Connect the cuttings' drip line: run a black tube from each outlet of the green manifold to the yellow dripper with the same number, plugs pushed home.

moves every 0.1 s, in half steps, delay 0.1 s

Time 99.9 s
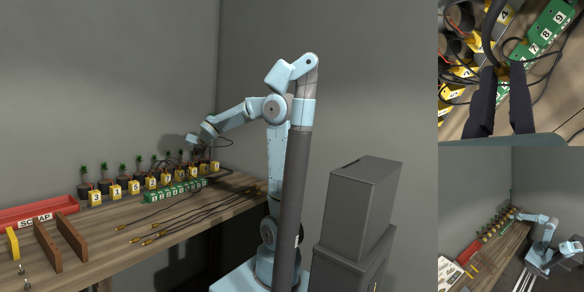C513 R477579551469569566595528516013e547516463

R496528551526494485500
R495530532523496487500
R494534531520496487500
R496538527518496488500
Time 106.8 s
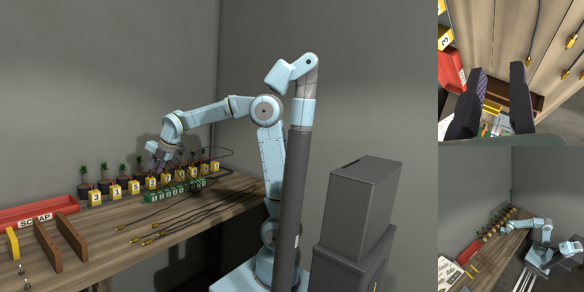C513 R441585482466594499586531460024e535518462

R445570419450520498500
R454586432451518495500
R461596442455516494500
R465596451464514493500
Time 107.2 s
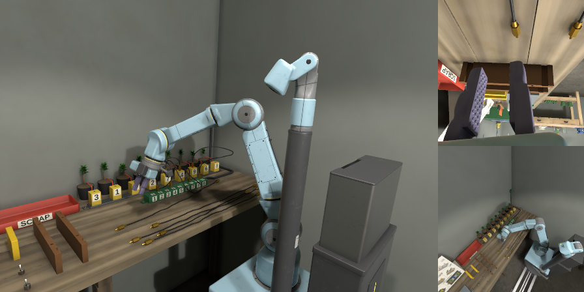C513 R430603466468590469580509441024e520523470

R472584459478510496500
R479570469490504500500
R488542482
R494518492500500500500
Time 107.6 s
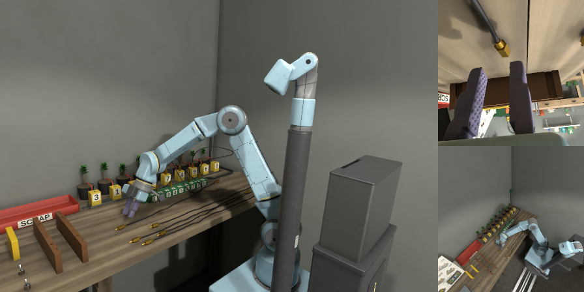C513 R425617459468587461578500437024e510529474

hold
hold
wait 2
R491512494500496500500
R483522485500494500500
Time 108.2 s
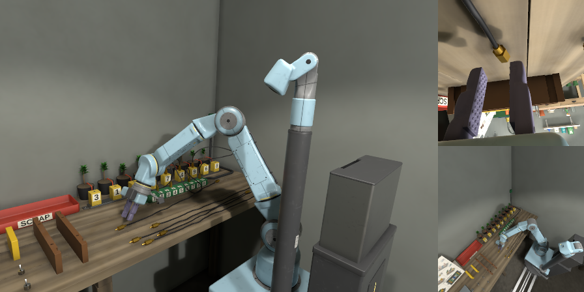C513 R425618458468587461578500437024e509530475

R483526485500494500500
R488520489500496500500
R491518494500498500500
R493518497
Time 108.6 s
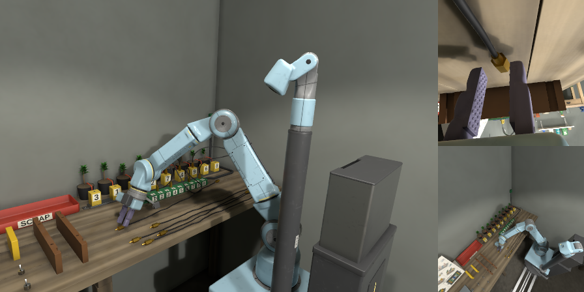C513 R422623455470587460580500440024e504533476

hold
hold
R500500500500500500476
hold
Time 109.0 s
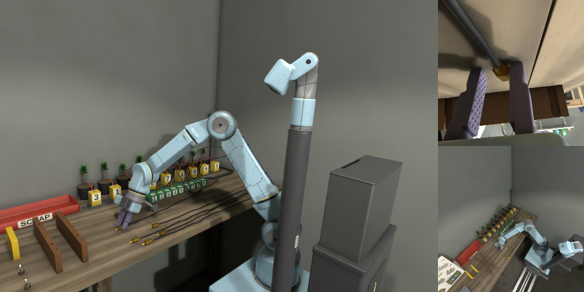C513 R421624455470587460580500440024e503534476

hold
hold
hold
hold
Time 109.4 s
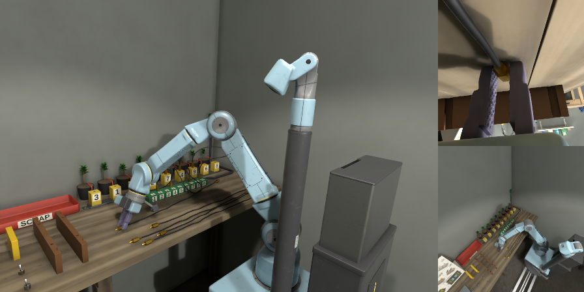C513 R421624455470587460580500440013e503534476

hold
hold
R497476507504498499500
R496454515512498497500
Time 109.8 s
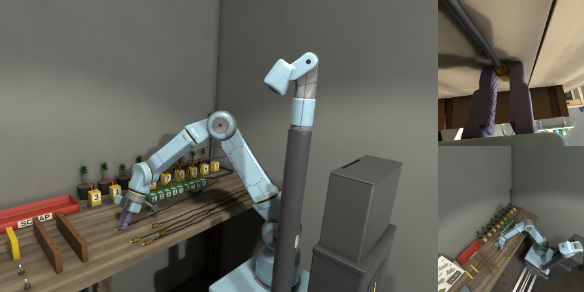C513 R421624455470587460580500440013e504533475

R490448531524494493500
R484454547538492491500
R482456558544492490500
R482454558545492489500
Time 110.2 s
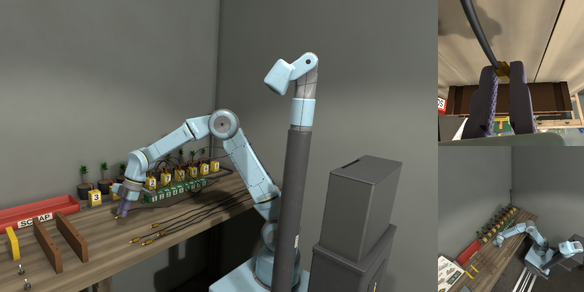C513 R418613463476595478583509445013e504531468

R481456561544490487500
R480456560544490487500
R479460562546492486500
R479468562546492486500
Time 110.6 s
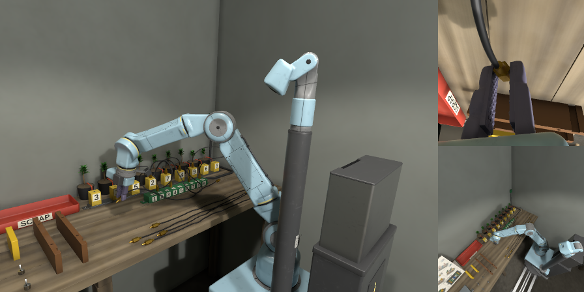C513 R414603477485598510588518456013e499533462

R477478566545490484500
R477486569543490481500
R475494570541492479500
R476500572542492476500
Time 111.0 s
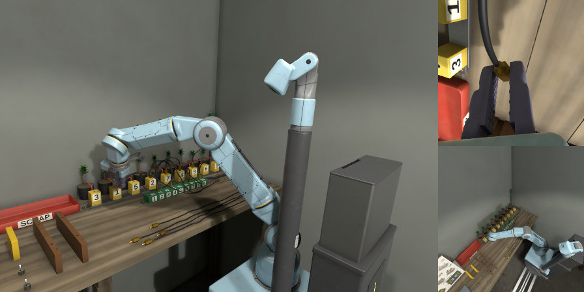C513 R409599492495591541593520468013e489541458

R475504570542492476500
R473504571540494477500
R476504572540494477500
R482504573540492477500
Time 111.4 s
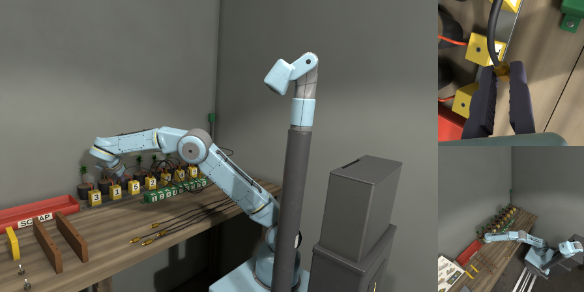C513 R403599507506574567597512478013e478553457

R494504569538494477500
R505506572533498478500
R509510564522498485500
R510510551510498493500
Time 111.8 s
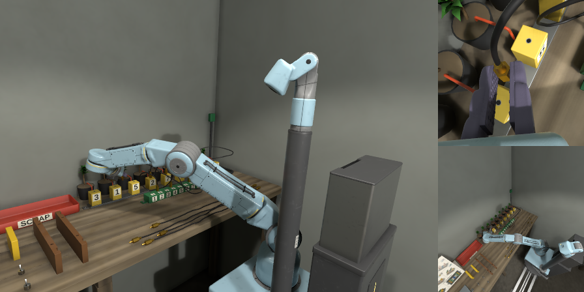C513 R402601523514552584598501483013e472561458

R507506532
hold
hold
hold
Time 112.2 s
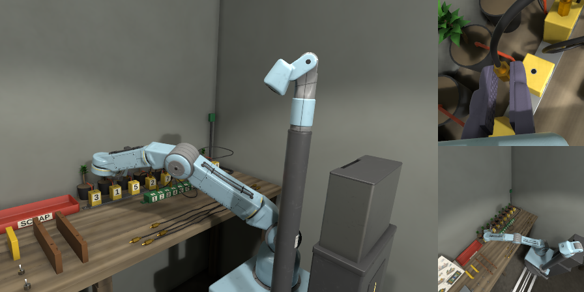C513 R403602529514550585599500483013e472562460

hold
hold
R523504501
R540508502
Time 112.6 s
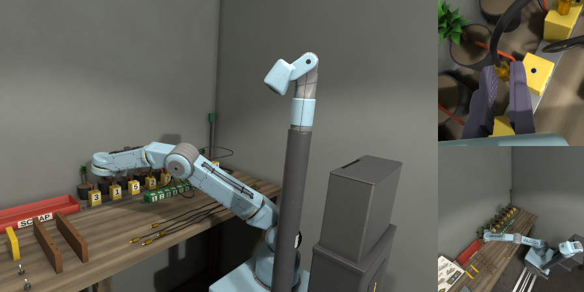C513 R405602529514550585599500483013e473560459

R534510501500502500500
R520514501
R508516502
R503514501
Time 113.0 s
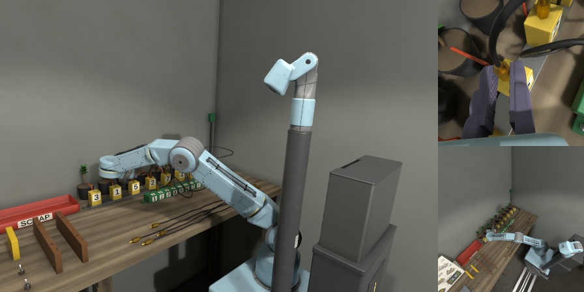C513 R410605529515550585598500482013e475556459

R500520500498500501500
R500524500496500501500
R500532500
R500538500494500499500
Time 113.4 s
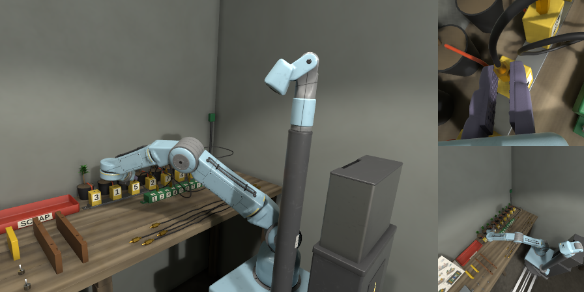C513 R410607529514550585598502483013e475557459

R500540500
R500540500
hold
hold
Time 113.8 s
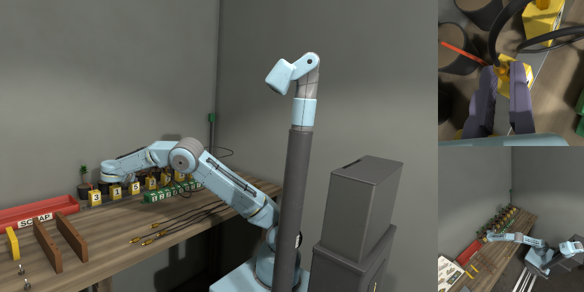C513 R410608529514550586598502483013e475557459

hold
R500516500497500495500
R500502500499500496500
R500498500
R500496500
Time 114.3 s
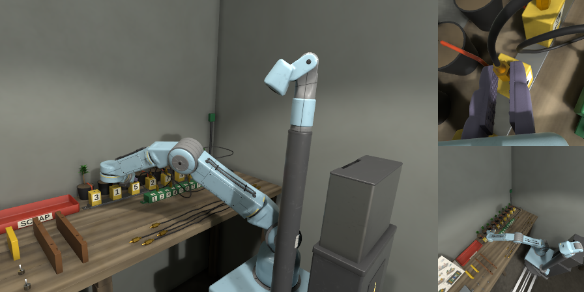C513 R410608529515549586599501483013e475557459

hold
hold
R502498499
R502500499500500500511
hold
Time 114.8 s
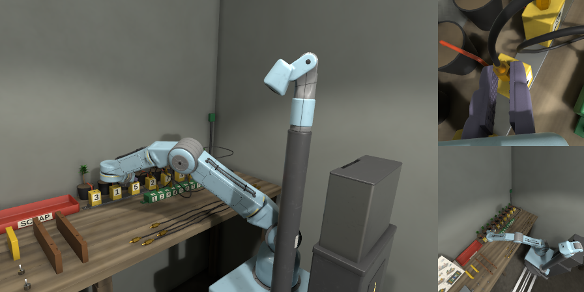C513 R410608529515550585599500483013e475557459

R499500498
hold
R499498496
R500482478
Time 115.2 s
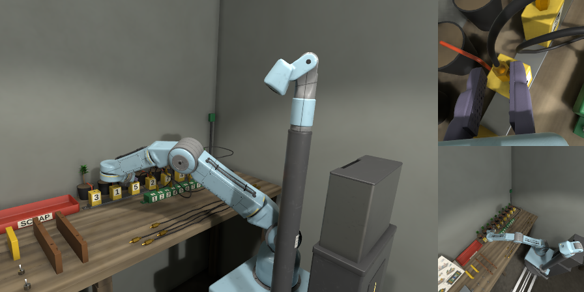C513 R410608529515550585598500483024e475557459

R499458460
R499428452501502502500
R504406456501504504500
R517394464500508510500
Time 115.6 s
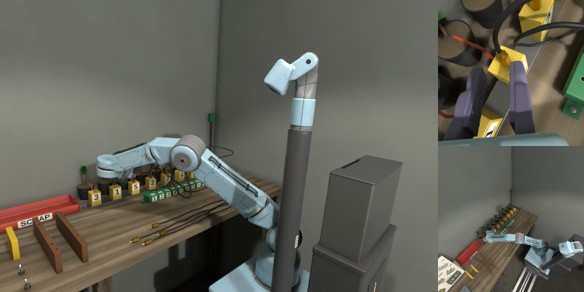C513 R410596521515550585598501482024e479551453

R533394470498512518500
R556406469499522530500
R576424463499532542500
R593456459499540552500
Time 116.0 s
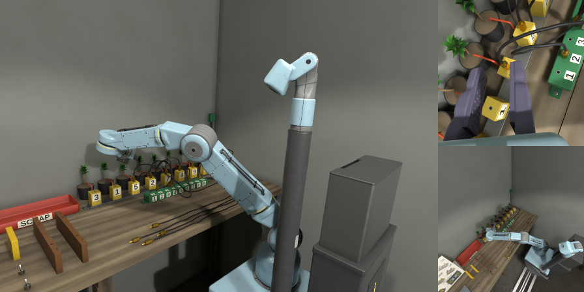C513 R419575513516554583594518470024e492538449

R606482457499546559500
R610496462498550562500
R607502473498552562500
R605506494499554559500
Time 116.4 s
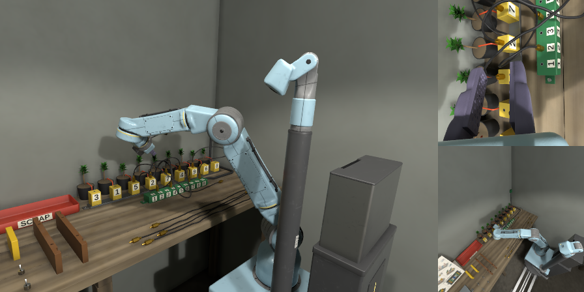C513 R442570505518563576561553442024e514524447

R601508516499556556500
R594512543498558554500
R594512560500558553500
R592512571502560552500
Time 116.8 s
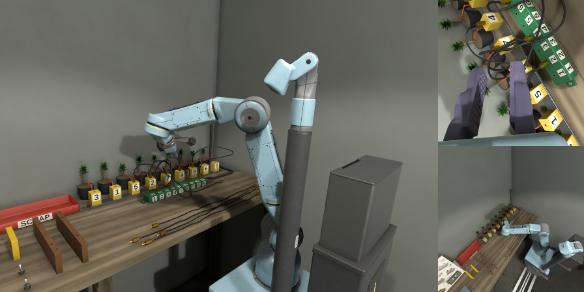C513 R464572511519572567505567426024e531518451

R590512572499560549500
R592514575499564549500
R588514573500564546500
R578520573502564542500
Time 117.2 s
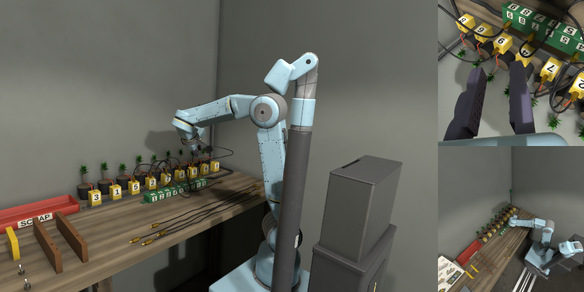C513 R483575528520580557448558437024e540516456

R572528577501566540500
R554542577501568538500
R544554583503570537500
R531566581501568533500e423524543
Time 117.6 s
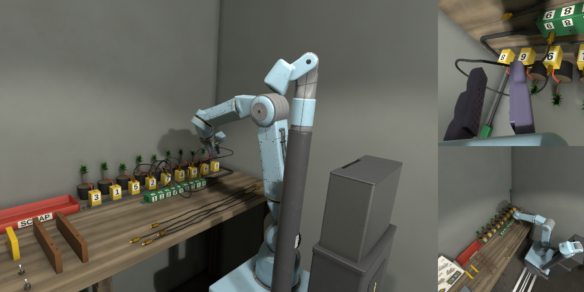C513 R497583545522586546410536476024e534518462

R525572582501570533500e416534557
R517576585502572532500
R517576583501570530500
R512582574501562526500
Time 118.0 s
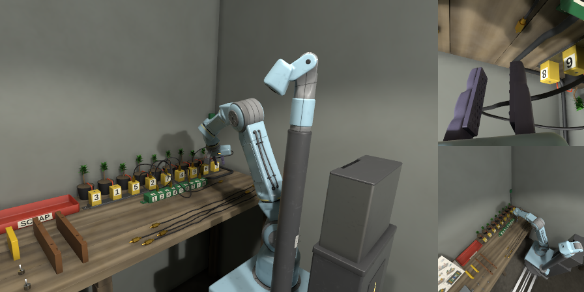C513 R502599564522591535405512528024e517527476

R505582564500552522500
R499570549501530512500
R498554536
R497526517
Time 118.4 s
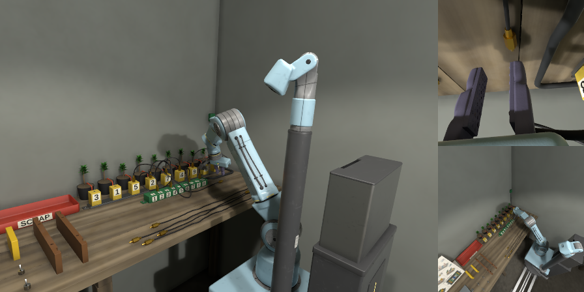C513 R503615577520594528418501557024e508536490

R498508504
hold
hold
hold
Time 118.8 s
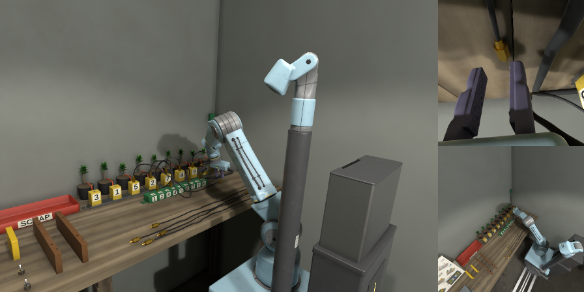C513 R503617578520594528417500556024e508537490

hold
hold
hold
R502514503496506505500
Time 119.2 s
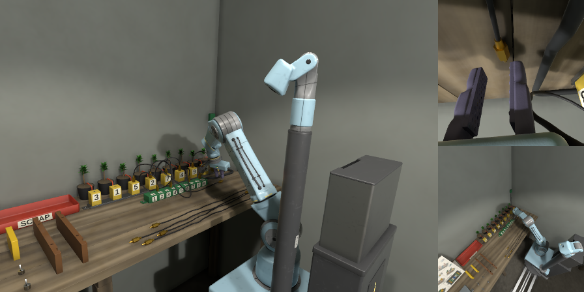C513 R503617578520594528417500556024e508537490

R506528508491510508500
R508532509492508506500
R506524505495506503500
R505520504
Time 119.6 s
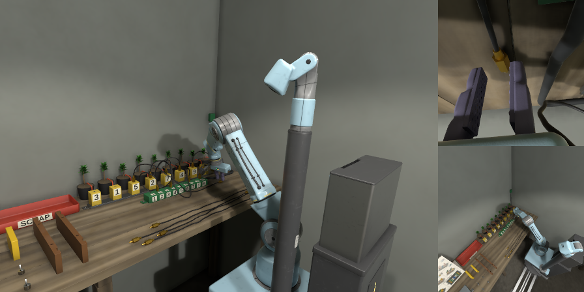C513 R504622579517596522421500561024e508539495

R507518503
R503512501
hold
hold
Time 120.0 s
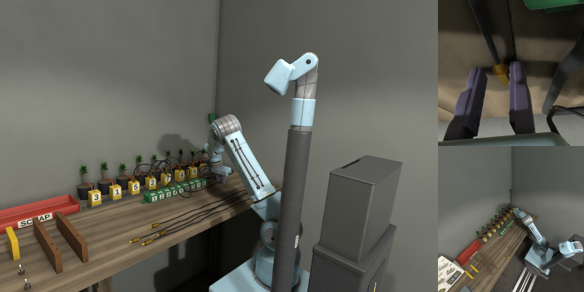C513 R505626580517596522421500562024e508540496

R500500500498500501490
R500500500498500501476
hold
hold
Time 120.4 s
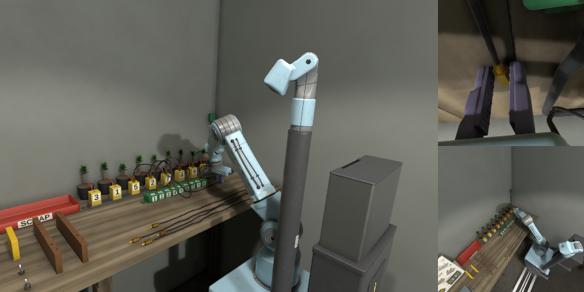C513 R505626580517596521421500562014e508540497

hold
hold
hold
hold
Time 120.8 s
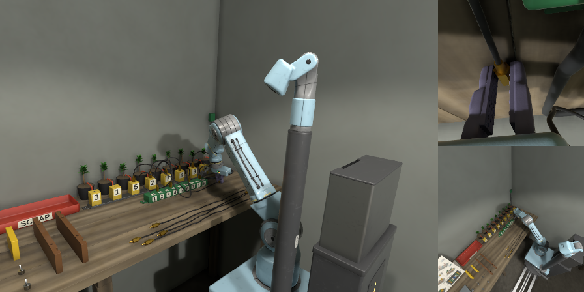C513 R505625580517596521421500562013e508540497

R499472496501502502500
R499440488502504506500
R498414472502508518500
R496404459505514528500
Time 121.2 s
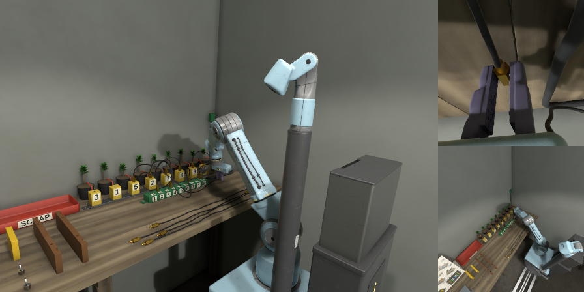C513 R504617578514597522423497563013e513534491

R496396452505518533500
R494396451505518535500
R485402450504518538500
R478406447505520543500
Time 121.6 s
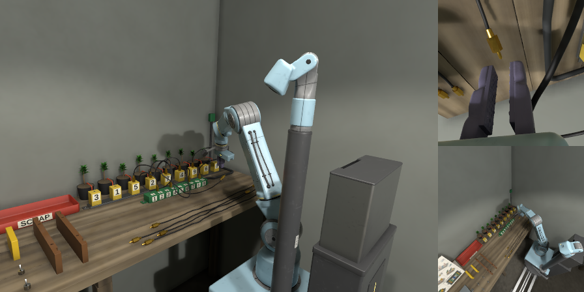C513 R503594567492596525435476572005e529522476

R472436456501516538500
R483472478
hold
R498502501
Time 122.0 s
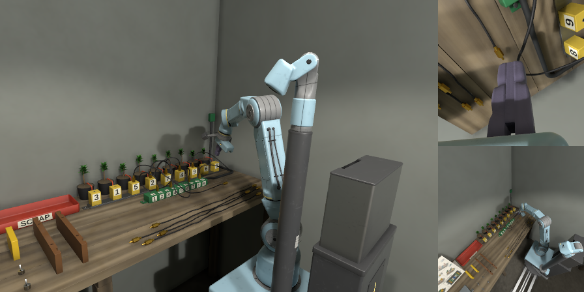C513 R499583560474593527449463577000e537519470

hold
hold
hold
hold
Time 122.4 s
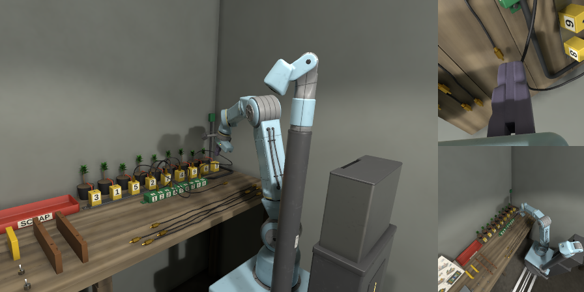C513 R499583560474593527448463577000e536519470

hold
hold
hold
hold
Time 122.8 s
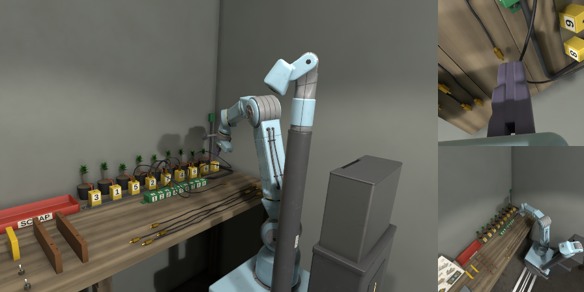C513 R499583560474593527448463577000e536519470

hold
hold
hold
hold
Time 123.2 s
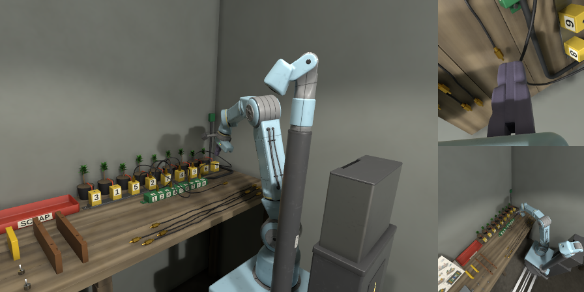C513 R499583560474593527448463577000e536519470

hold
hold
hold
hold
